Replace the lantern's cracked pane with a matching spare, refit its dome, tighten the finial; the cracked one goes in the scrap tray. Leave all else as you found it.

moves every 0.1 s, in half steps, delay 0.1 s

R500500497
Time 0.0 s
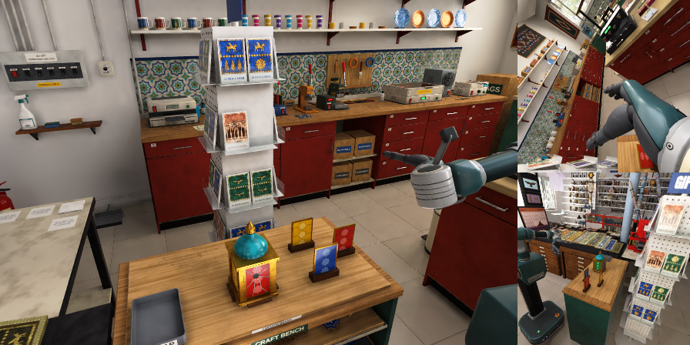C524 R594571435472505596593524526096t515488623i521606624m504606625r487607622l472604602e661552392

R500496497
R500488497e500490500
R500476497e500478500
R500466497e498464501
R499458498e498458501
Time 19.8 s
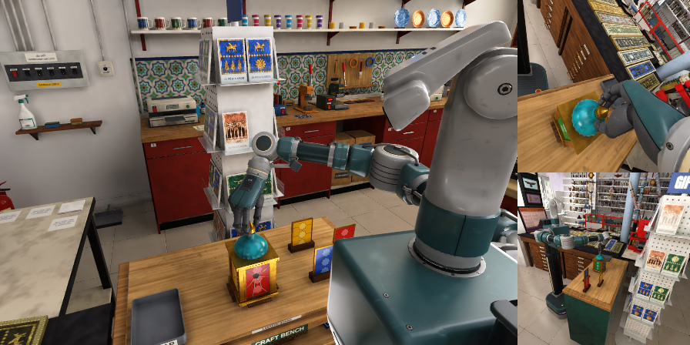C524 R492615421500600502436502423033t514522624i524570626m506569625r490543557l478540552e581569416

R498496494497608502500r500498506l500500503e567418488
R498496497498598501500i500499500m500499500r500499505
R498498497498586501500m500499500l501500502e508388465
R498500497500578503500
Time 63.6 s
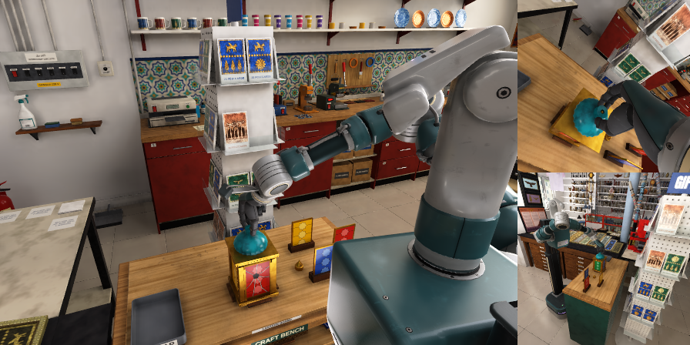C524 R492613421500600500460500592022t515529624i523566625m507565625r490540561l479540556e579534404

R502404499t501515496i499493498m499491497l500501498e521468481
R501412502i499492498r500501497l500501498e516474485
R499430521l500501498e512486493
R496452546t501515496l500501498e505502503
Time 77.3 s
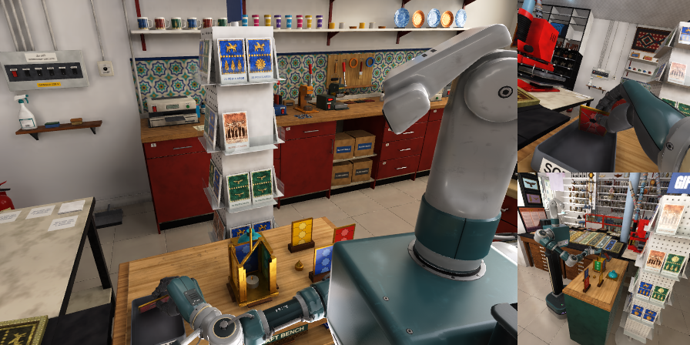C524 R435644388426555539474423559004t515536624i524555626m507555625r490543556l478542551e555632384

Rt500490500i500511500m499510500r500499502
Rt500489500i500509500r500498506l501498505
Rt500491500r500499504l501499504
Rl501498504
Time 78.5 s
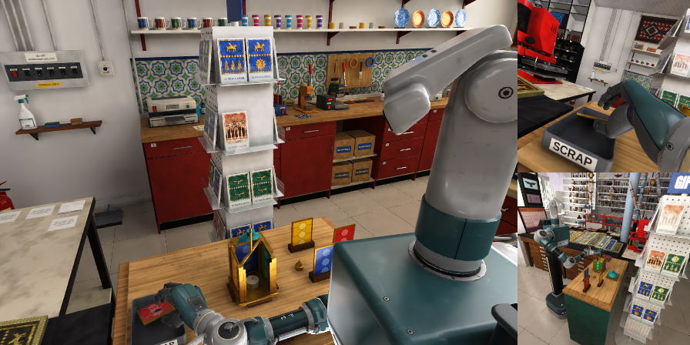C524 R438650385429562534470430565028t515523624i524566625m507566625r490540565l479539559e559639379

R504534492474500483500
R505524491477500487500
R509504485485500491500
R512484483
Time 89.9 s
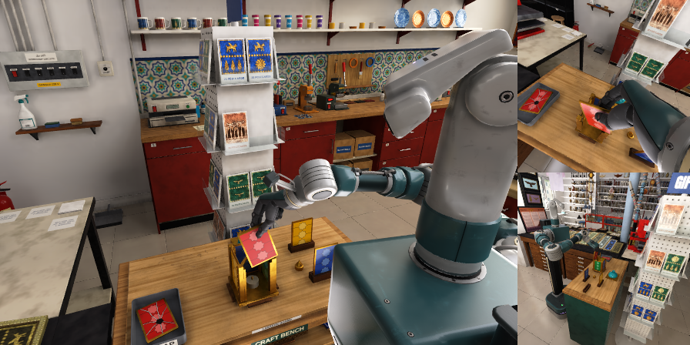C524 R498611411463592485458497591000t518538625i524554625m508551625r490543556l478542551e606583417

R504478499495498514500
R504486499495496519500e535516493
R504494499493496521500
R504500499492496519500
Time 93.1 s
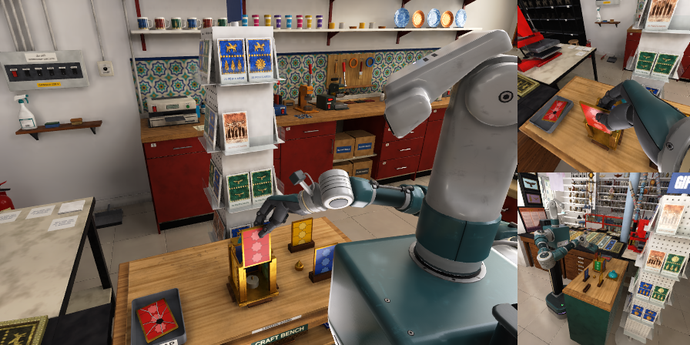C524 R499612412442577474454495589000t516538625i524554625m508551625r490543556l478542551e619596412

hold
hold
R499500496
hold
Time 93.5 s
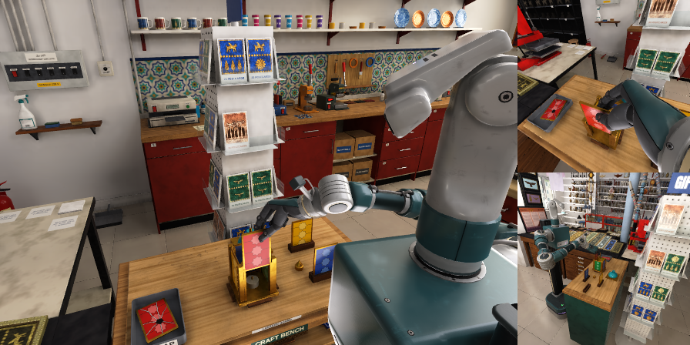C524 R499614412442577474454495589000t516538625i524554625m508551625r490543556l478542551e619598412

R499502498
R499514498
R499534498t494517493m497489494e507514492
R498556497
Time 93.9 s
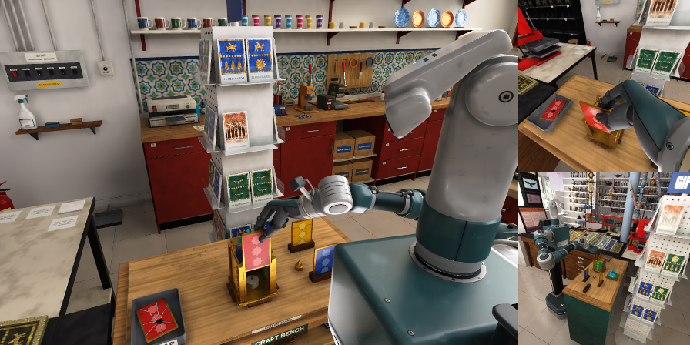C524 R499616412442577474454495589000t516538625i524554625m508551625r490543556l478542551e619599411

R499566498503500498500
R498562497504500489500
R498546497506500482500
R496528498510500477500
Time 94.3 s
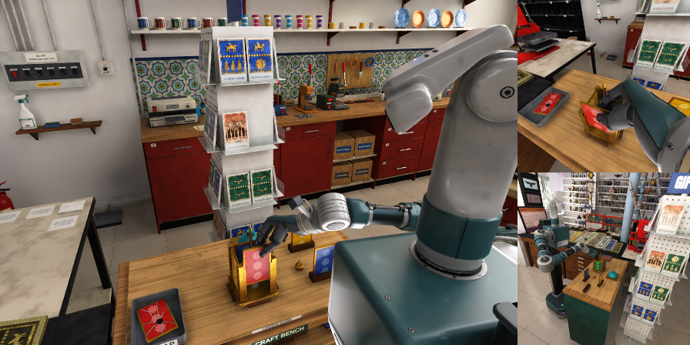C524 R499628412444579475454495588000t514538624i524554625m504551625r490543556l478542551e619605409

R496516498510500477500
R496506498510500477500
R498506497509500475500
R496504498510500477500e464468516
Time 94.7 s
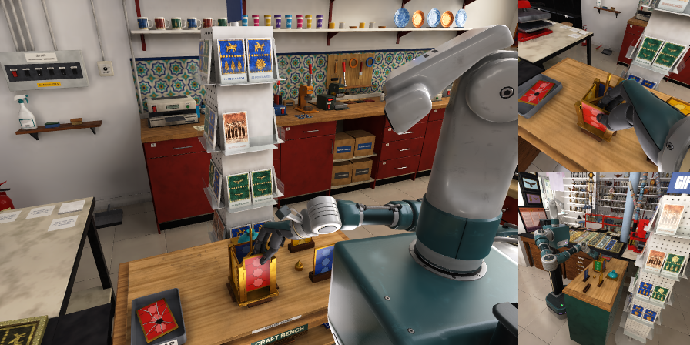C524 R498633411457588480453496588000t514537624i524554625m504551625r490543556l478542551e613602412

R496504498508500478500
hold
R499500498502500493500
R502500499
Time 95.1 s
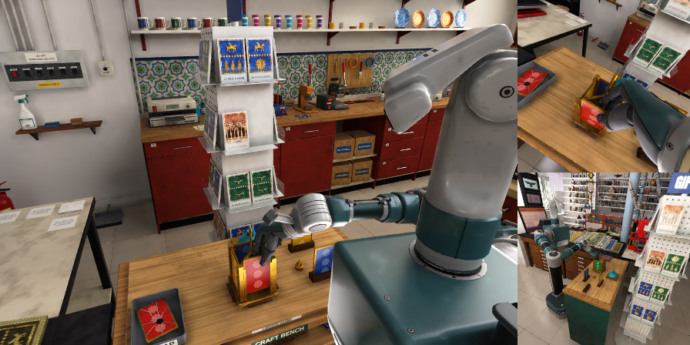C524 R498634411469594485452498588000t513537624i524554625m504551625r490543556l478542551e607597414

hold
R502502499
R502510499500500503500
R502520499
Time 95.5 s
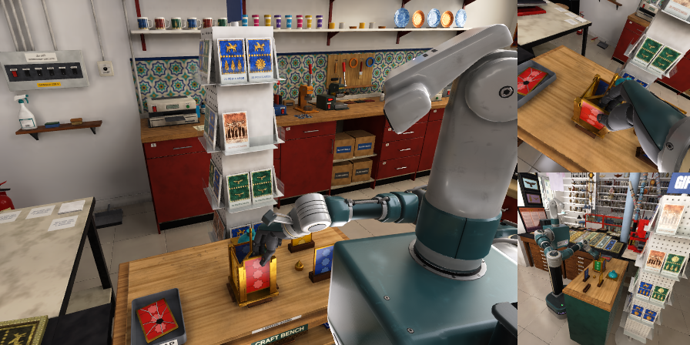C524 R498634411470594485452498588000t513537624i524554625m504551625r490543556l478542551e606597414

R502526499500500503500
R502524499500500503500
R502514499
R502506499t498517494
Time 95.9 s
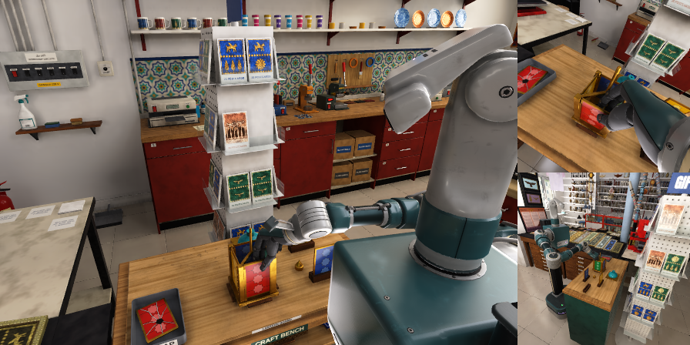C524 R498638411467593485452498588000t513537624i524554625m504551625r490543556l478542551e608601413

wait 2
Rt499509497i499497499m501494497
R500504500t500500499i500499500m500499500
Rt500499500i500501500m500501500
Rt499499500i500502500m499502500
Rt499499500i500503500m499503500
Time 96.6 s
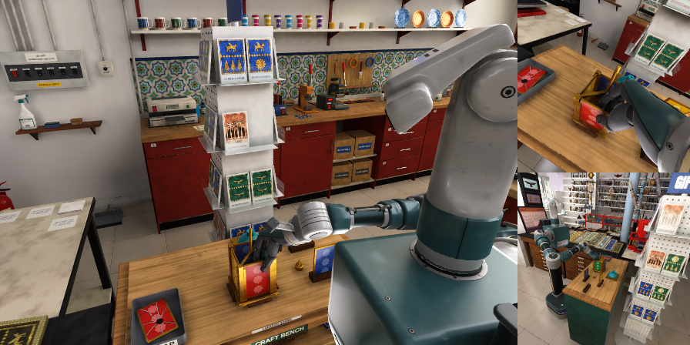C524 R498638412467593485453497588004t514535625i524555625m504552626r490543555l478542551e608601413

R500500497t499498500i500503500m499503500
R504484499t500492499i500509500m500510500r500498503l500499503
R510464500t501489499i500513500m502515500r500498507
R515452503500500500500t502491500i500510501r500498505l501498506e518464506
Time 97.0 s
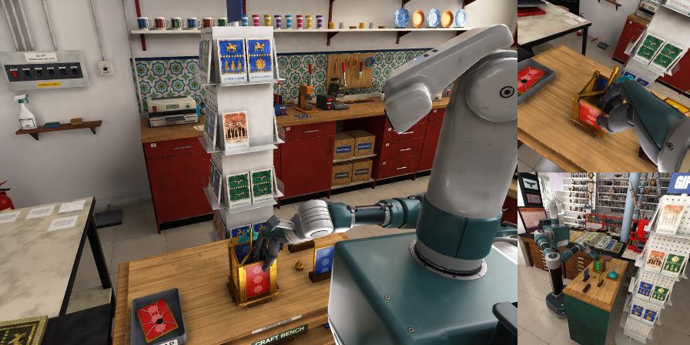C524 R499637412467593485453498588014t513531624i524561625m503559625r490542557l478541552e608600413

R521454507504500499500t501496500m502508500r500497504l500499503
R529456523513504497500t501499500i500502500r500499505l500500503
R534460540525506496500m501501500l500500502
R528470555533508497500m501500500
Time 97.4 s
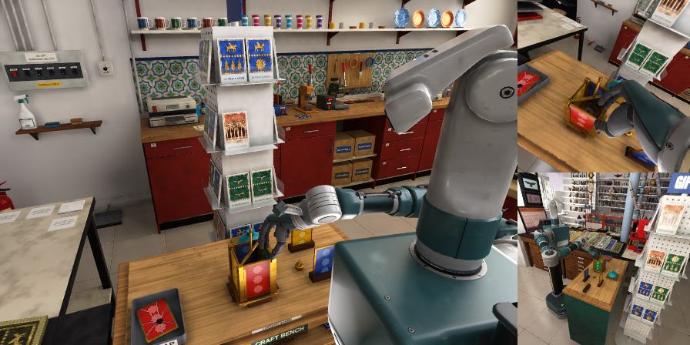C524 R505627416468594491454493589030t515524624i524569625m505569625r490539564l478540557e612594414

R515482562537508499500
R505496568538510500500l500500501
R496504572538510503500e499510498
R486512582531508501500e488508501
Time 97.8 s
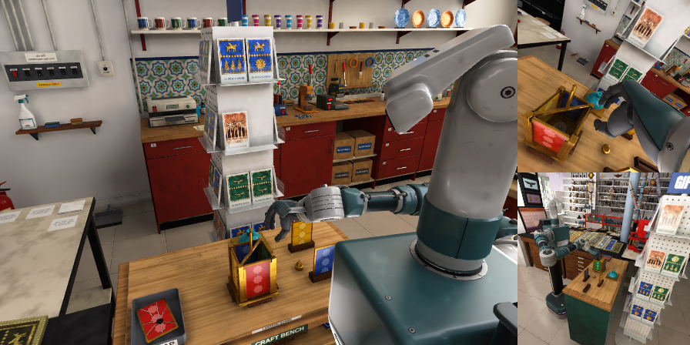C524 R508624431469593518460470586030t515524624i524569625m506569625r490540566l478540558e615592414

R478516596522508498500l501499501e475506504
R471522599501506492500e461498508
R464526594482504484500e441482513
R462524581473504478500e430468514
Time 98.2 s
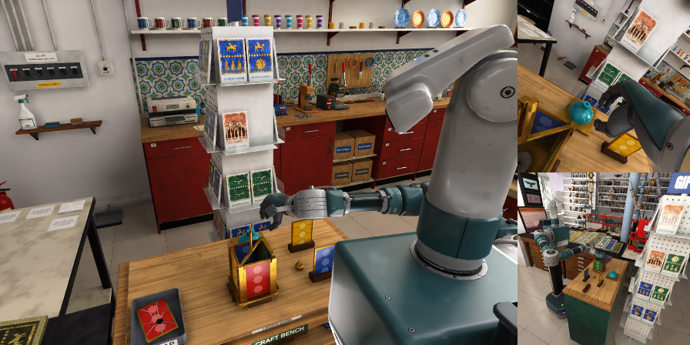C524 R503628451473592527462464585030t515524624i524569625m506569625r490540566l479539560e611592415

R462524568470504475500
R456528557470502475500
R449530552473502475500
R450532534481502479500
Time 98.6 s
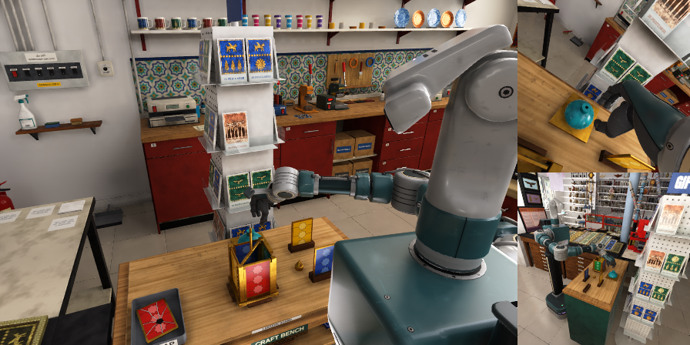C524 R496635464491599507460489591030t515524624i524569625m506569625r490540566l479539560e594587417

R457528516489502486500
R475518504
R490504500499500498500
hold
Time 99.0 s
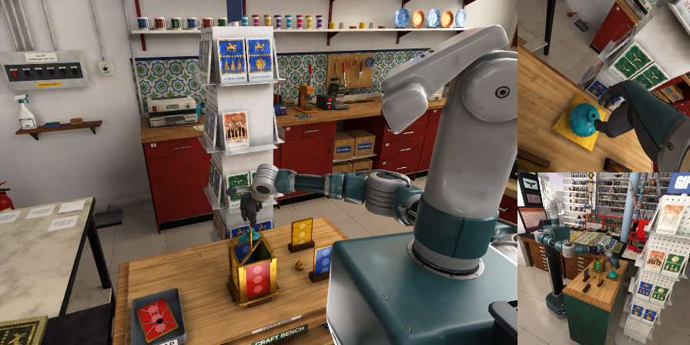C524 R489640468500600500460500592030t515524624i524569625m506569625r490540566l479539560e578587415

hold
R500500497
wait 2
R502500499
hold
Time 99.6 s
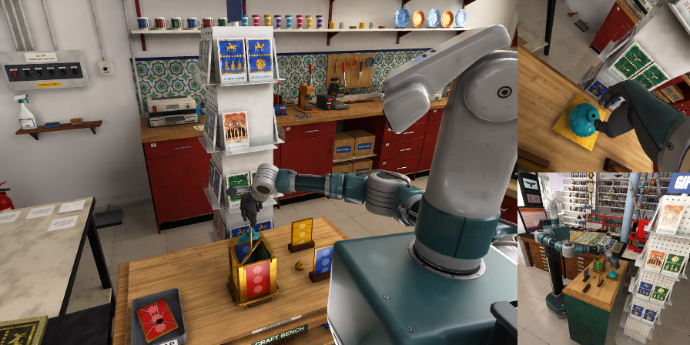C524 R489640468499600500460500592030t515524624i524569625m506569625r490540566l479539560e577587415

hold
hold
R499510496t500495500i500505500m500505500
R501522494
R502536496
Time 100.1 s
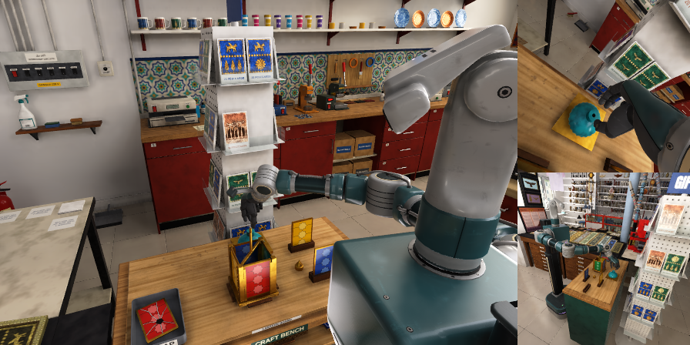C524 R489641468499600500460500592035t515522624i524572625m506572625r490540566l479539560e577587415

R500542497
R499538498
R498528497e490510497
R500514497502500499500
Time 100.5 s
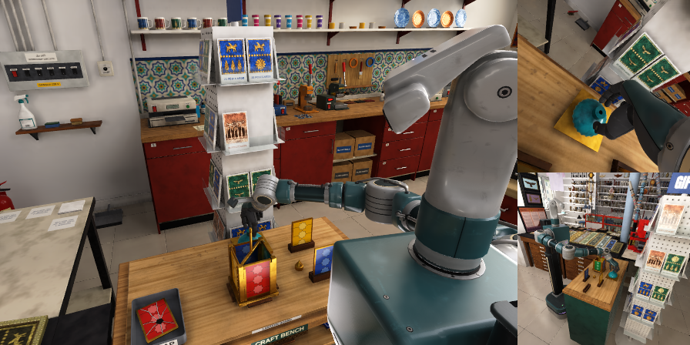C524 R489649468500600500460500592040t515519624i524574625m506574625r490540566l479539560e577592414

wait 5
R499498498
hold
R499498498
hold
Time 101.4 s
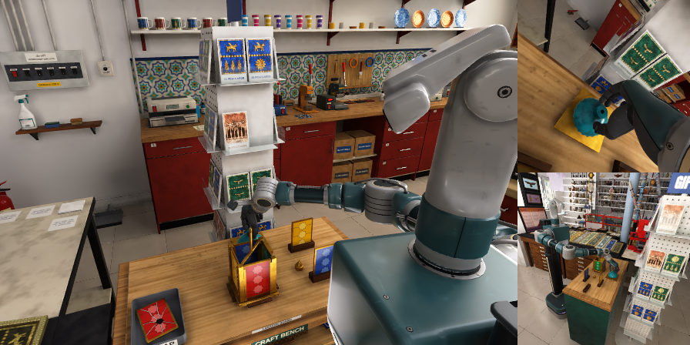C524 R489650468500600500460500592040t515519624i524574625m506574625r490540566l479539560e577592414

hold
Rt500505500i500496500m500495500
hold
R499500498i500496500m500495500
Rt500504500i500496500m500495500
Rt500503500i500496500m500495500
